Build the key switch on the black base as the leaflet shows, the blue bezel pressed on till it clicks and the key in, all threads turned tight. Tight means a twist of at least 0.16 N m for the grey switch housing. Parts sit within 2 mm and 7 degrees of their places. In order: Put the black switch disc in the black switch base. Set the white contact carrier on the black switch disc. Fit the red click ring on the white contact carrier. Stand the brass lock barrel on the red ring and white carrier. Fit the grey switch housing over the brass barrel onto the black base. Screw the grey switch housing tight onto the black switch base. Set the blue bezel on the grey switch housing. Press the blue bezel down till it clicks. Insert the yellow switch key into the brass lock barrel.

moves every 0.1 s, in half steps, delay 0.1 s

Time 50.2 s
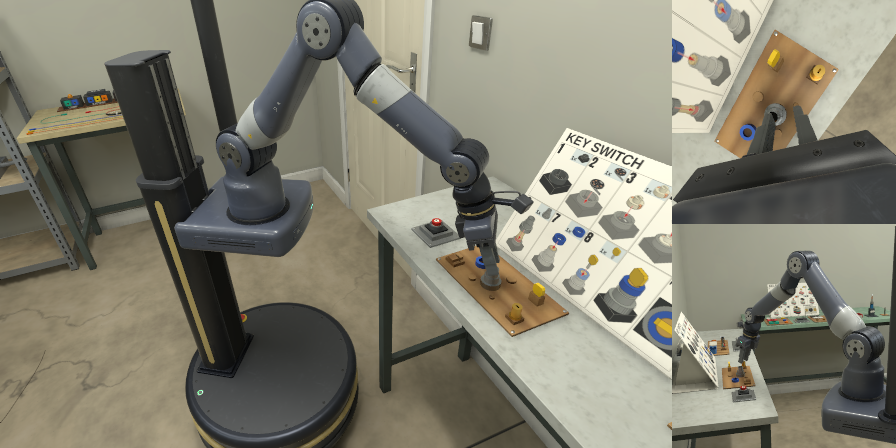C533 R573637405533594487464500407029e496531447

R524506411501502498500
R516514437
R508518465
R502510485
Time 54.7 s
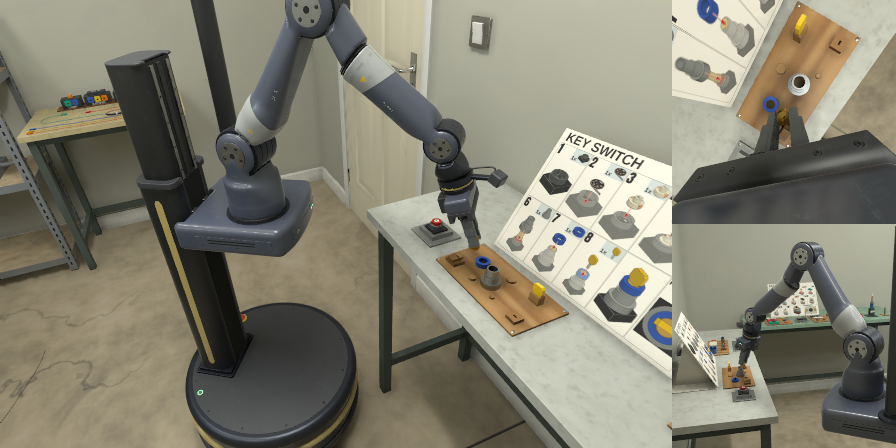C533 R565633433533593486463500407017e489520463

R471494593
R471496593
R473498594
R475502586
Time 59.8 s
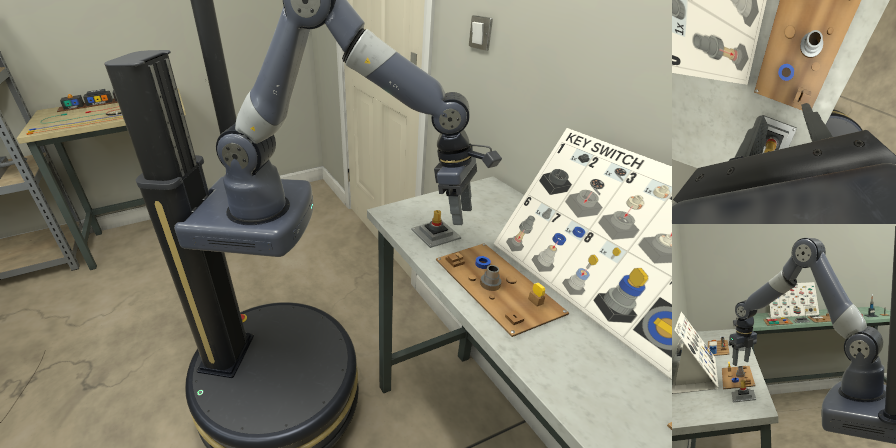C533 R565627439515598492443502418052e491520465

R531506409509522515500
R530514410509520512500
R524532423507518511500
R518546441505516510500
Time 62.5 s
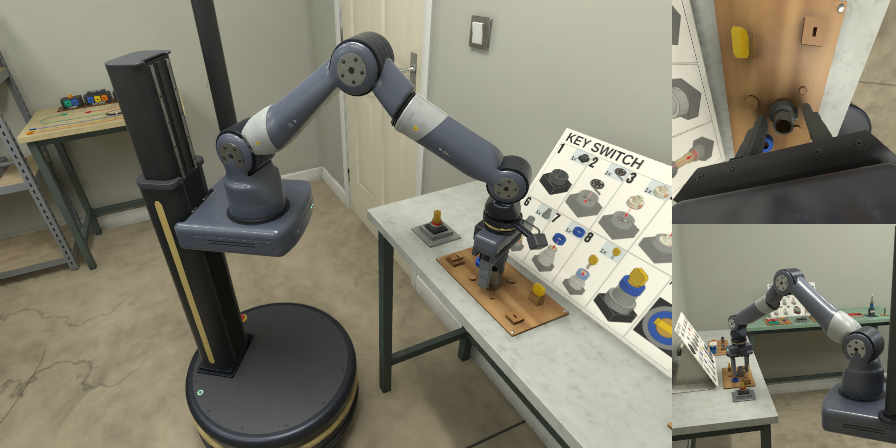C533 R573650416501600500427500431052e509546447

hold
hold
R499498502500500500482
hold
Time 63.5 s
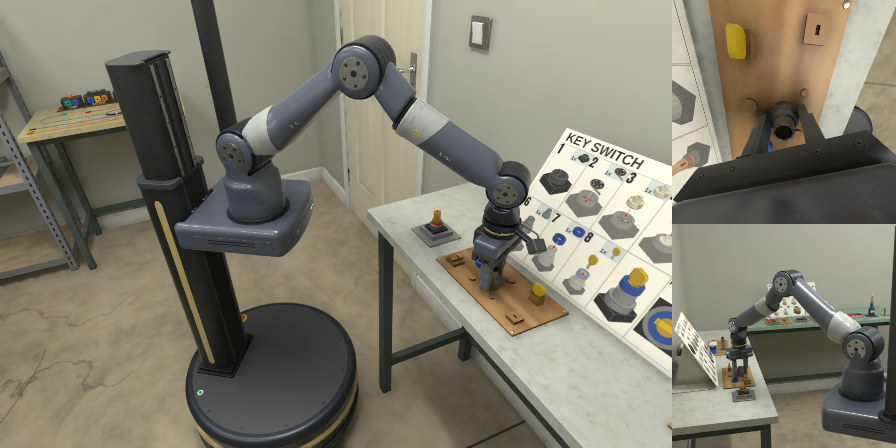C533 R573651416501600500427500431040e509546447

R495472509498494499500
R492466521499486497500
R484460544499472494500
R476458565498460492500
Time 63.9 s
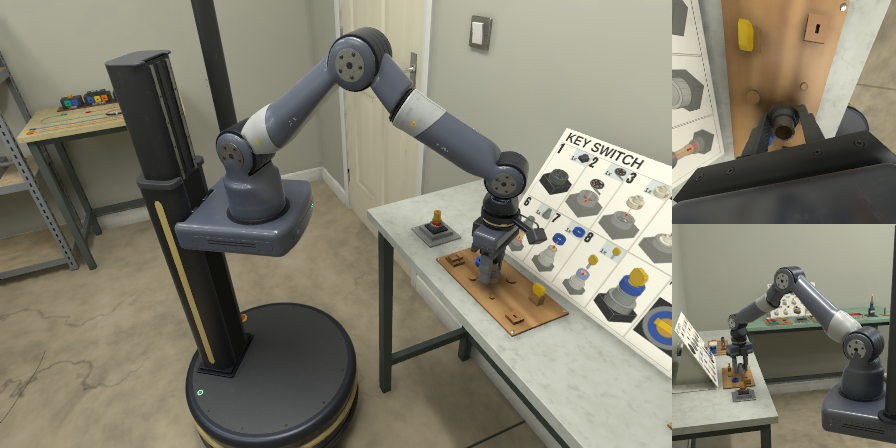C533 R572645419503600499433501426040e505539451

R471462581498450492500
R468468586498444492500
R469472589496440491500
R469474589497440489500
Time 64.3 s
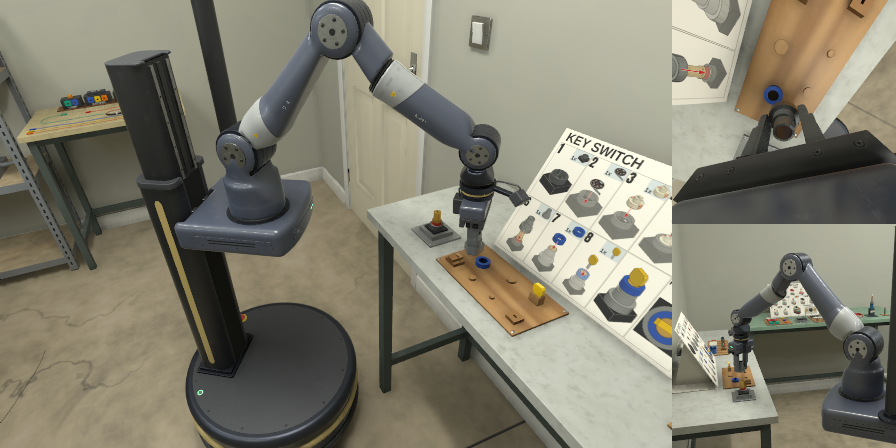C533 R566638437510600499467502406040e497526461

R466474589499442490500
R468474586498444492500
R469478584498448492500
R471488576500460493500
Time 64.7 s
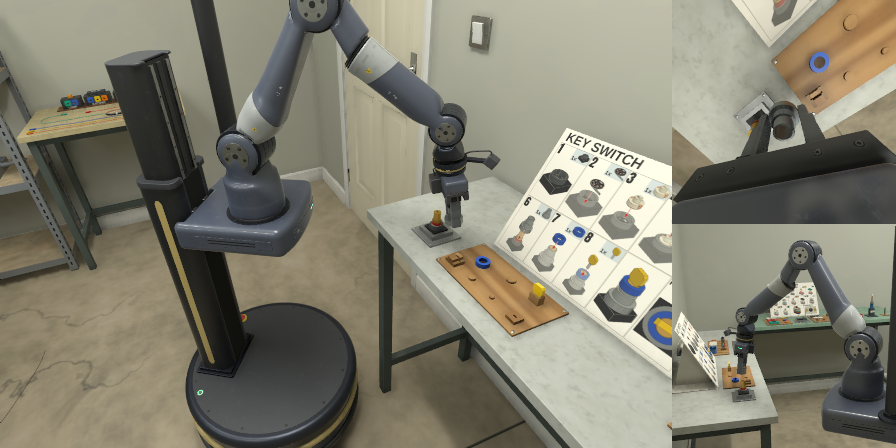C533 R559633456517599502510501401040e488517470

R477500556500474496500
R487508532499488497500
R494508513500496500500
R498502503
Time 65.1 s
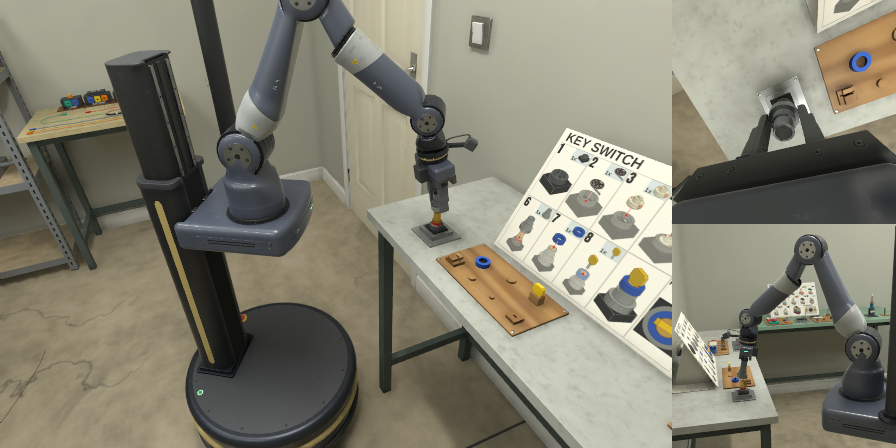C533 R555633467519598505526499404040e485516474

hold
R498498499
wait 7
R498500499
hold
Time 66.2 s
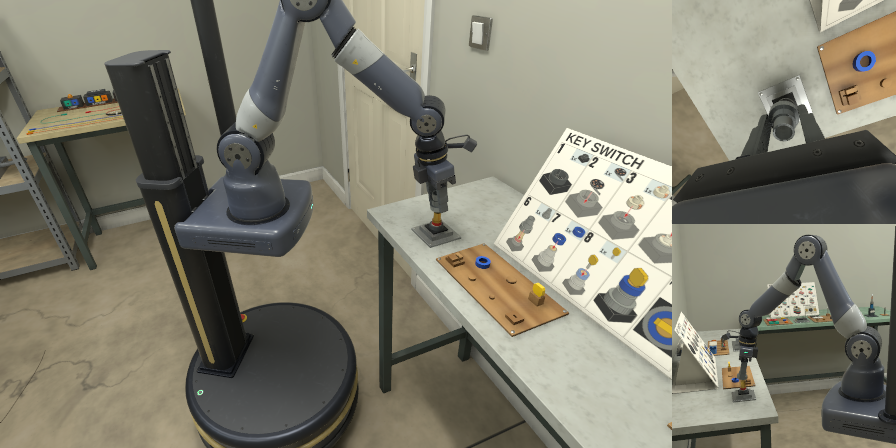C533 R555634467519598505527500404040e486516474

hold
R498498499
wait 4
R498514499
R498530499499498497500
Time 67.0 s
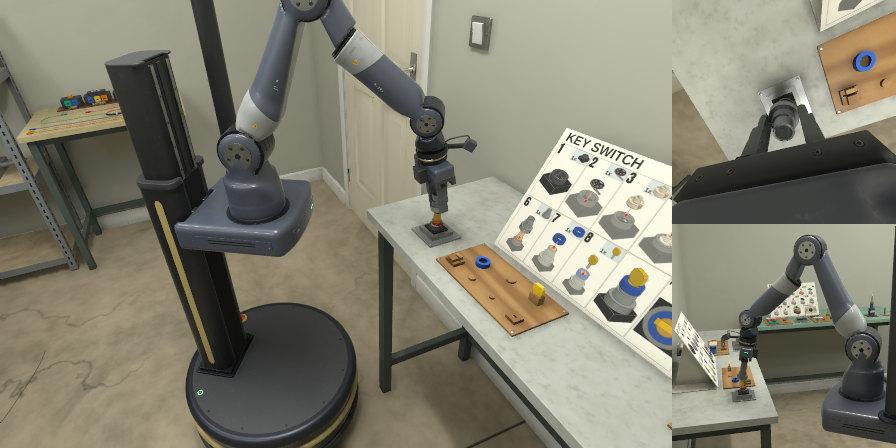C533 R555634467519598505527500404040e486516474

R498534499
R498526499500500500500
R497520498
R498512499
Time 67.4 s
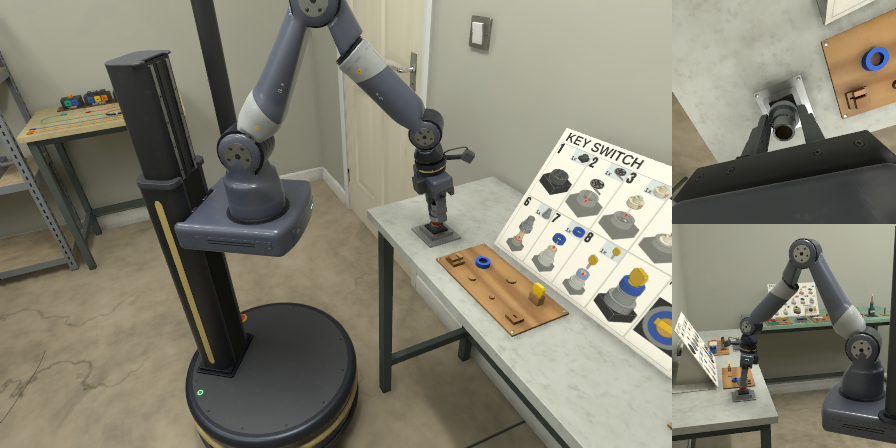C533 R555641467519598505527499404040e491519473

R498506499
R500502500
hold
R502498501
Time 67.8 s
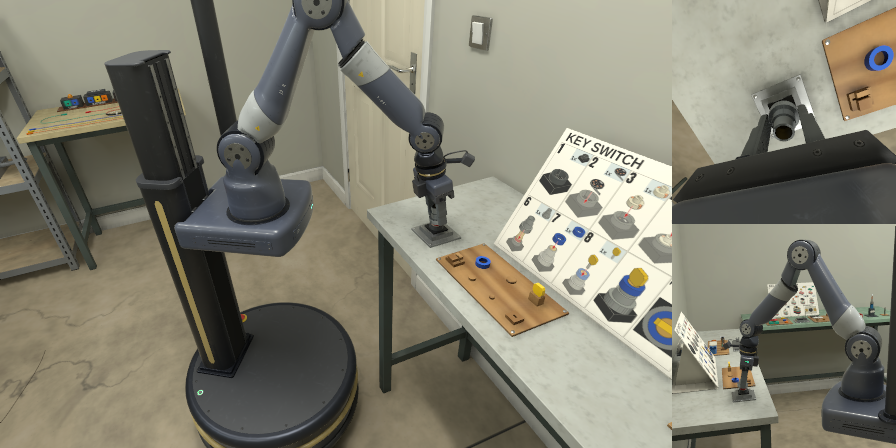C533 R555643467519598505527499404040e491520473

hold
R500498500499500502500
R500500500498500503500
R498502499499500506500
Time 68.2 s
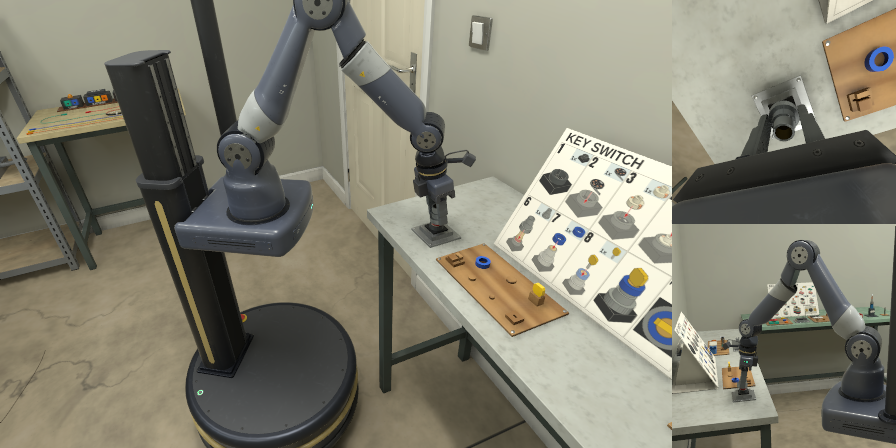C533 R556643467518598504527499404040e492520473

R496504500498500511500
R496504500496500514500
R498502499496500510500
hold
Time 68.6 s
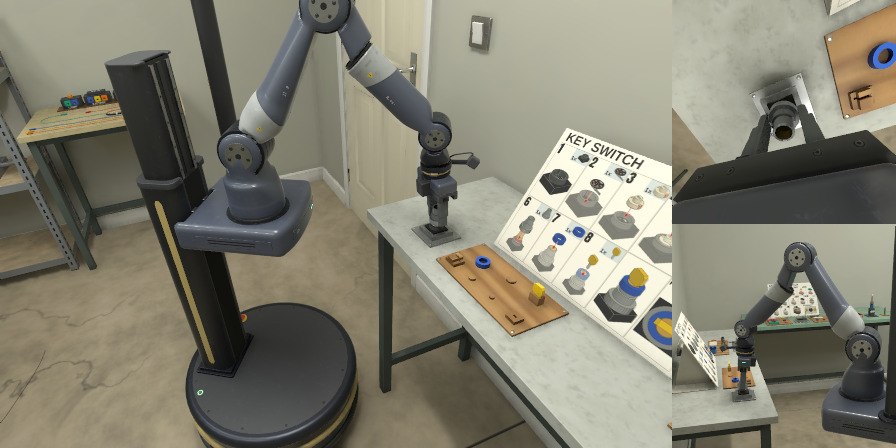C533 R555644467510599502527499404040e494521473

hold
R494502499498500511500
R492506497496492518500
R496508500495454511500
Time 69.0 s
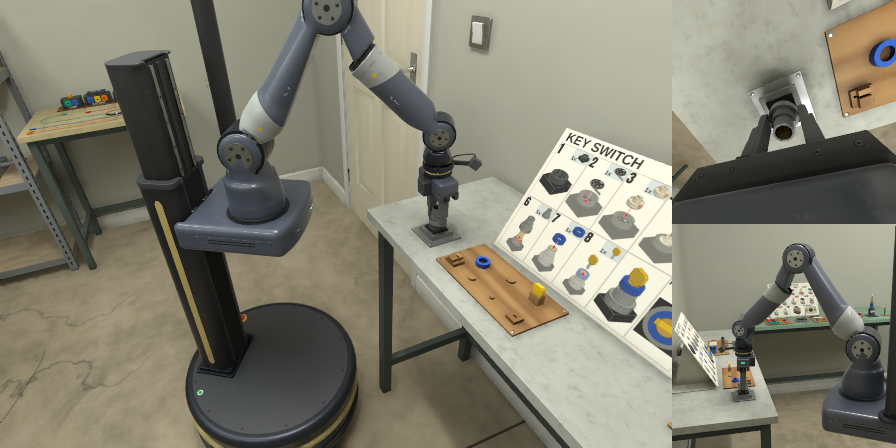C533 R555644467503600500530499404040e497523474

R497506501498412503500
R497502501500394500500
R498500499500390500500
R498498499500390500500
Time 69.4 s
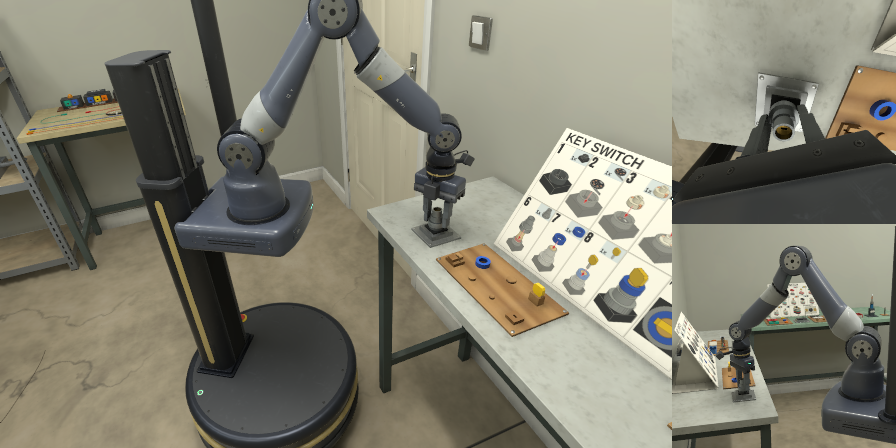C533 R555645467501600500586499449040e498524474

R498498499500390500500
R498498499500388500500
R498498499500396500500
R497502501500434500500
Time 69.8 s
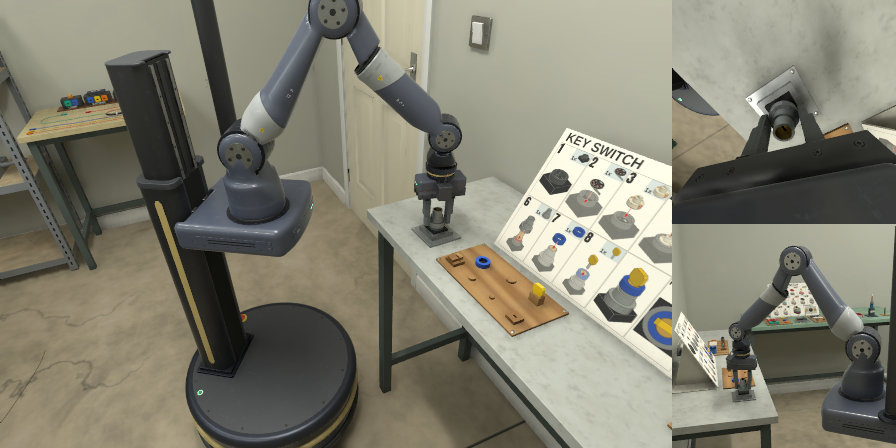C533 R555645467501600500596499528040e498524474

R497504501
R498506499500496500500
R498506499
hold
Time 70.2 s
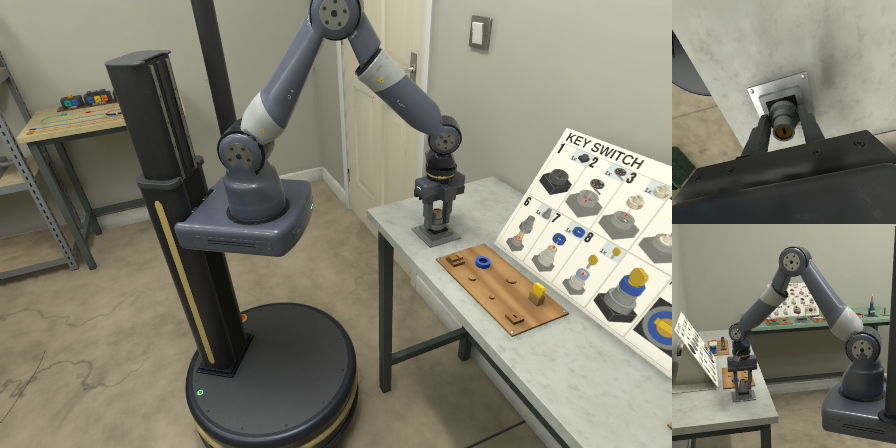C533 R555647467501600500593499537041e499525474

hold
R497498501500546500500
R496498500500592500500
R498498499500608500500
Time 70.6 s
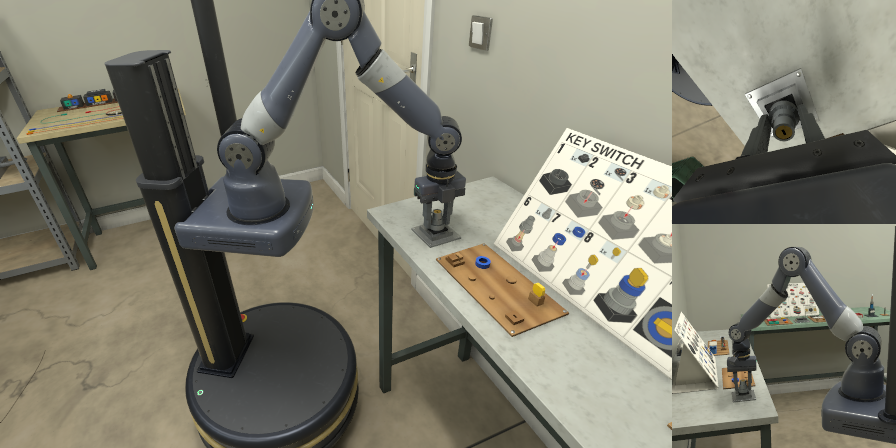C533 R555647467501600500600499505040e499525474

R498498499500610500500
R498498499500610500500
R498498499500610500500
R498500499500612500500
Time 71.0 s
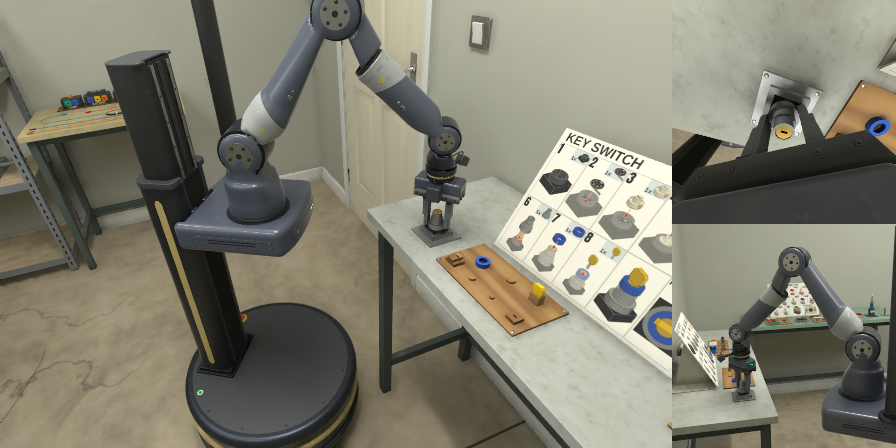C533 R555647467501600500571499429040e499525474

R498500499500612500500
R498498499500610500500
R498498499498610499500
R498498499498610499500
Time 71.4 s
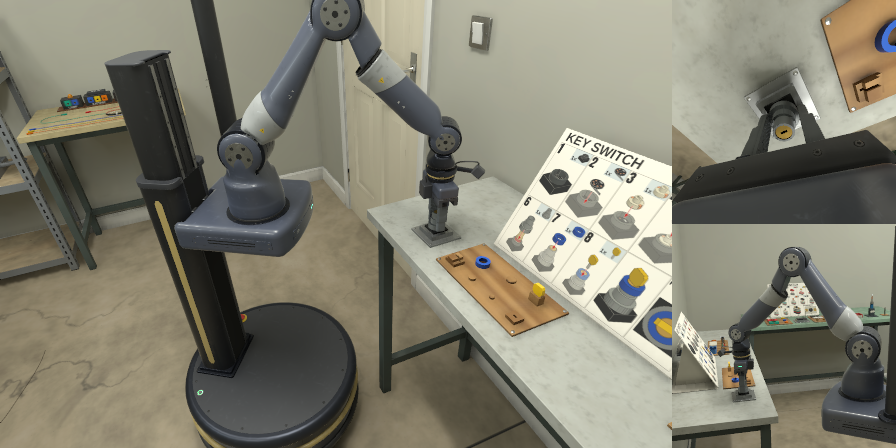C533 R555647467501600500496500400040e499525474

R498498499500612500500
R498500499500610500500
R497498498500608500500
R497498498500612500500
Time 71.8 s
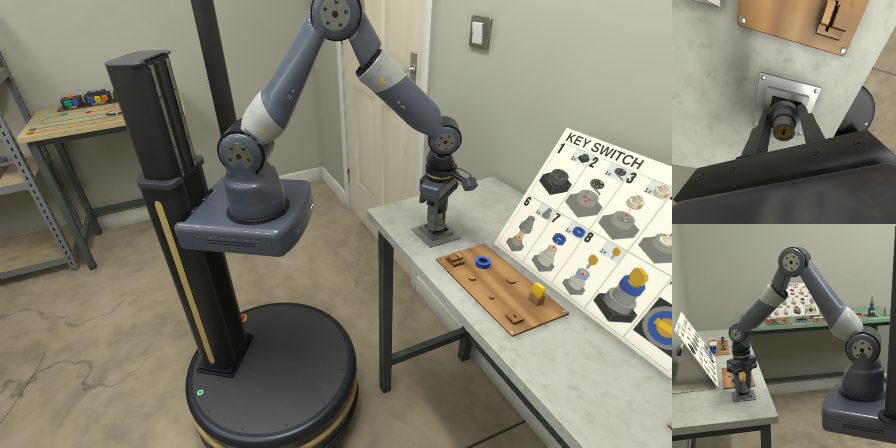C533 R555647467501600500423501436040e499525474

R497498498500610500500
R498500499500610500500
R497500498500610500500
R497498498500608500500
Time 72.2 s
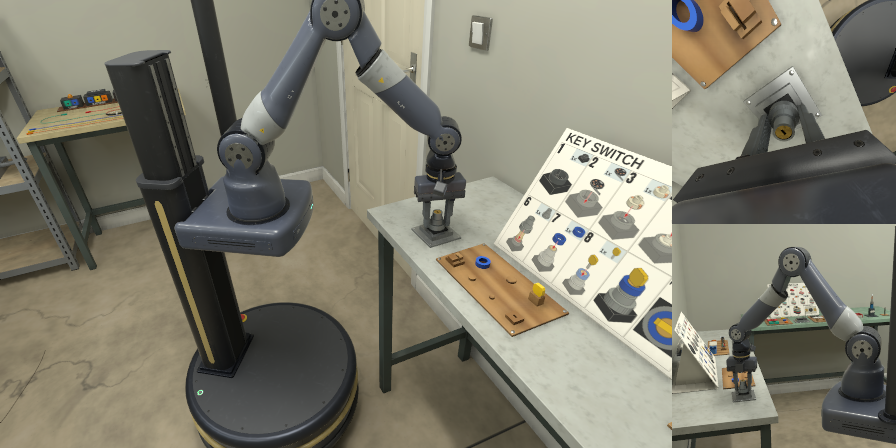C533 R555647467501600500401501513040e499525474

R497498498500612500500
R497498498500610500500
R497498498500610500500
R497500498499610502500
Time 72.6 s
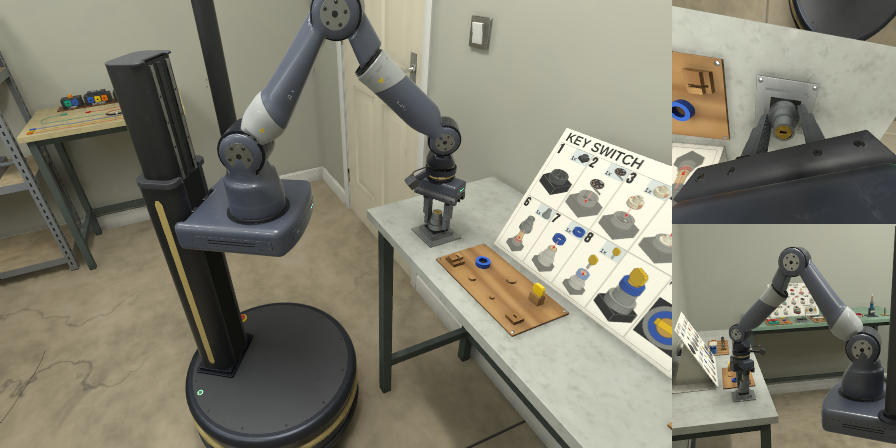C533 R555647467502600500444501583040e499525474

R497500498499592502500
R497498498500514500500
R496500500500430500510
R496500500500388500508
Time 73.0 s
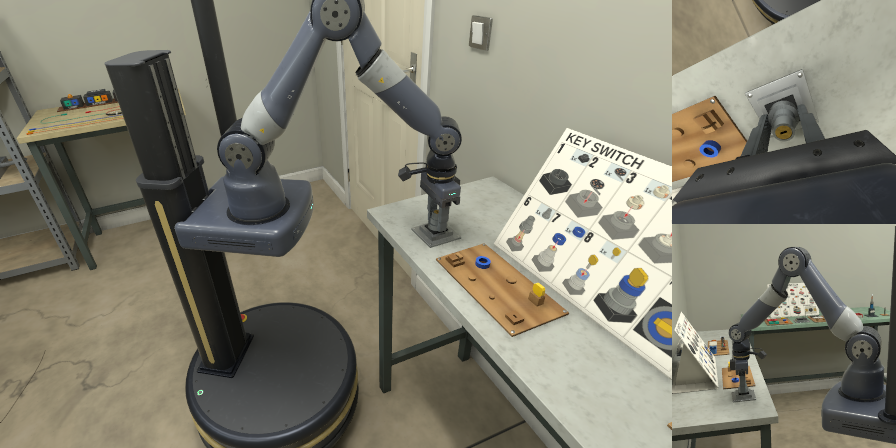C533 R555647467501600500455501589046e499525474

R498498499500380500500
R498498499500382500500
R498498499500382500500
R498498499500382500500
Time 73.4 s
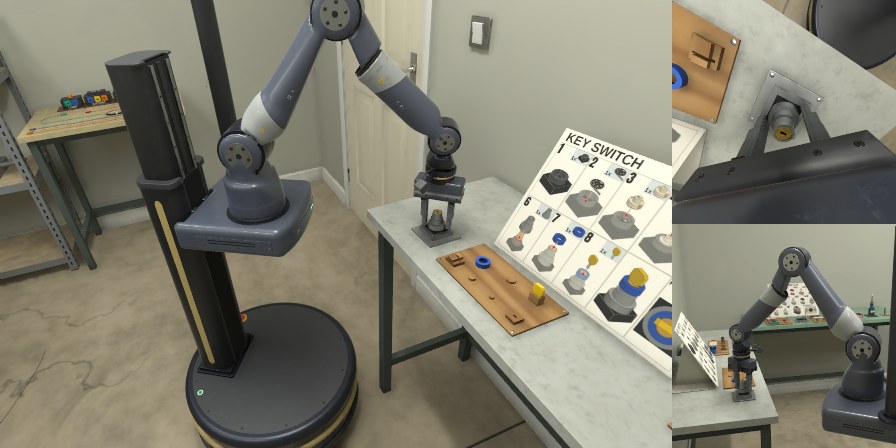C533 R555647467501600500402501520048e499525474

R498498499500382500500
R498500499500382500500
R500500500500384500500
R500498500500384500500
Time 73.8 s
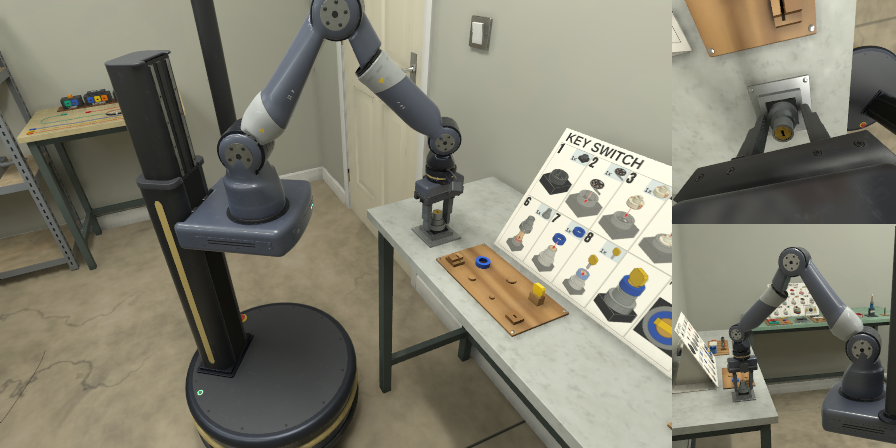C533 R555647467501600500423501436048e499525474

R497498501500382500500
R497498501500382500500
R498500499500382500500
R498500499500382500500
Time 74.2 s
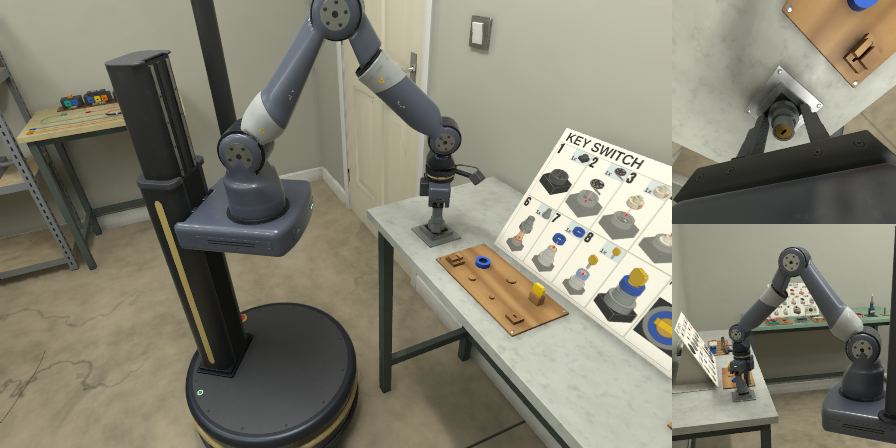C533 R555647467501600500500500400048e499525474

R498498499500380500500
R498498499500382500500
R500498500500382500500
R500500500500382500500
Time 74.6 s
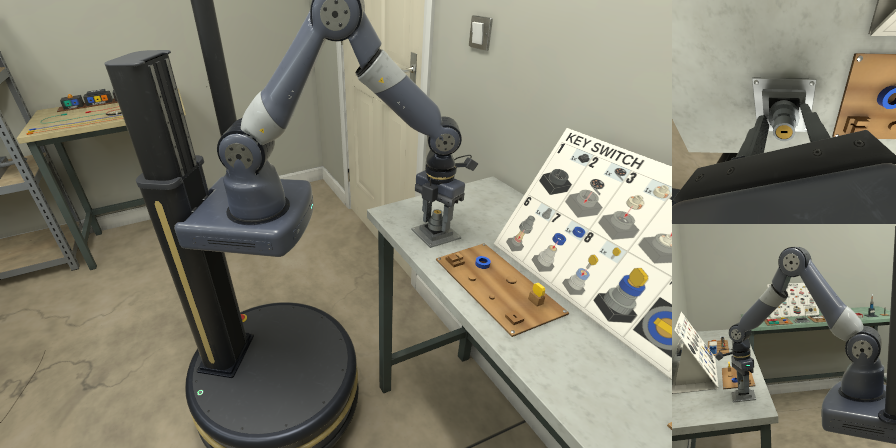C533 R555647467501600500579499438048e499525474

R498500499500384500500
R498498499500382500500
R497498501500382500500
R497498501500382500500
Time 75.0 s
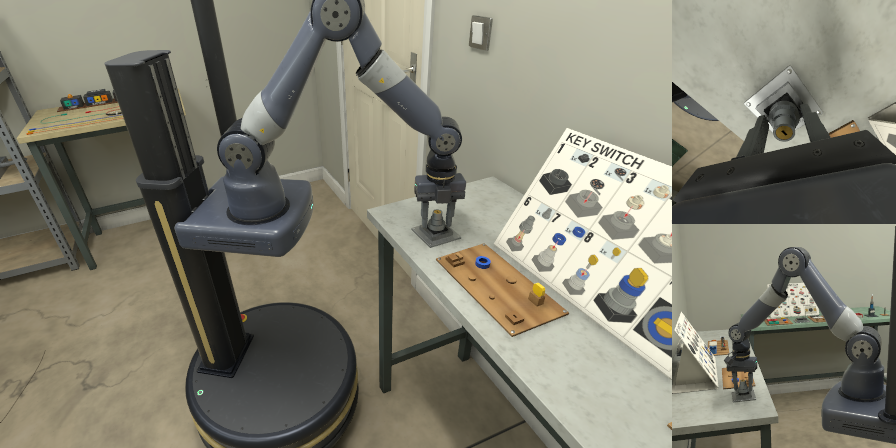C533 R555647467501600500598499521048e499525474

R498498499500380500496
R498498499500382500500
R498500499500390500500
R498500499501430498500
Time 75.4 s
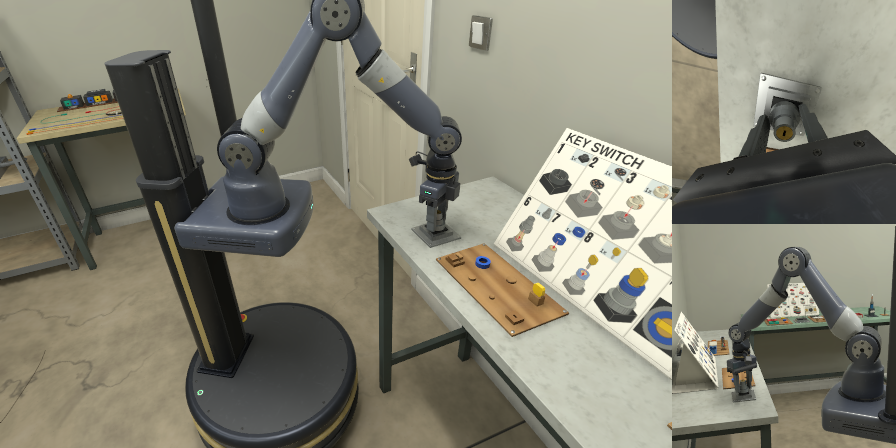C533 R555647467501600499546500589044e499525474

hold
R498498499500496500500
hold
R499498502500508500490
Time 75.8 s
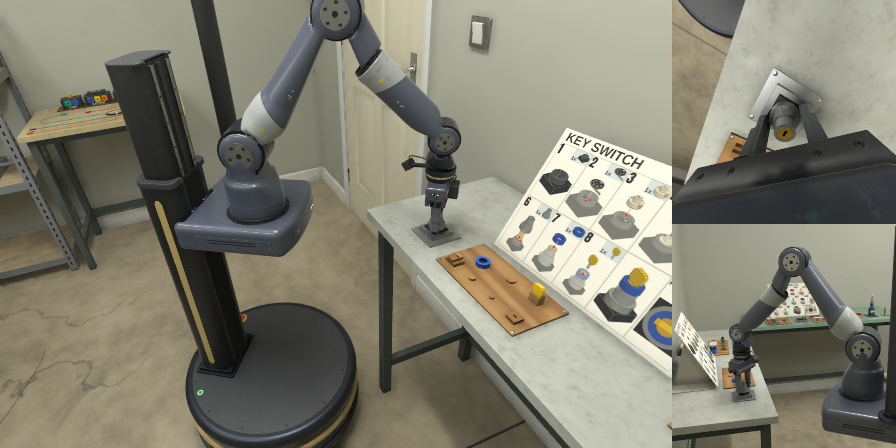C533 R555647467501600500536500593044e499525474

R499498502500550500500
R498498499500596500500
R498500499500614500500
R498500499500618500500
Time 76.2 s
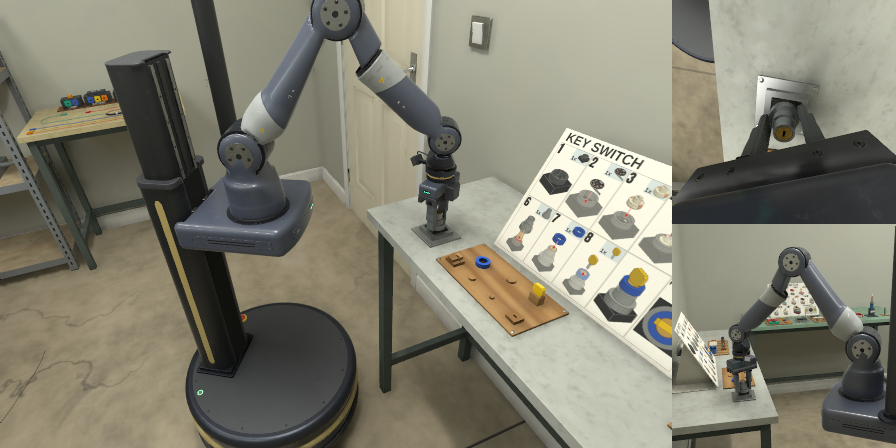C533 R555647467501600500582499557040e499525474

R498500499500618500494
R497500498500618500500
R497500498500618500500
R497500498500620500500
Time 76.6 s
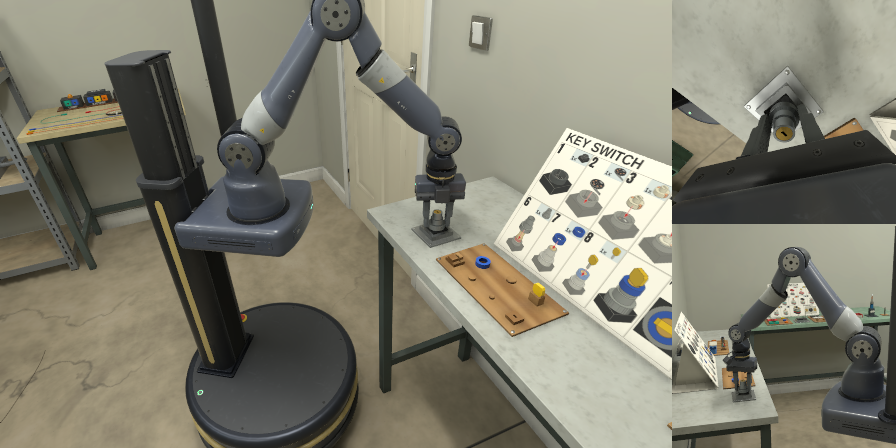C533 R555647467501600500596499473040e499525474

R497500498500620500500
R497500498500618500500
R497500498500620500500
R497500498500616500500
